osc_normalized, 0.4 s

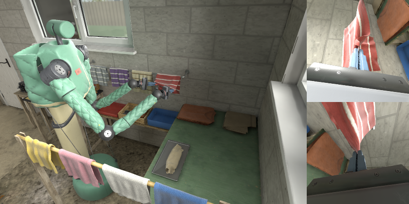R 900 105 1152, 65 73 -21, 14 16 98, 2. L 733 222 1166, 95 25 -18, -20 4 -98, 2. Base. Camera 828 -1395 1974, -6 85 -53, 100 4 -6

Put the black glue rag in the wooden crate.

[0.014, 0.099, -0.277, -0.009, 0.012, -0.030, 0.95, 0.010, 0.078, -0.210, 0.039, 0.020, 0.045, 0.93, 0.000, 0.000, 0.000]
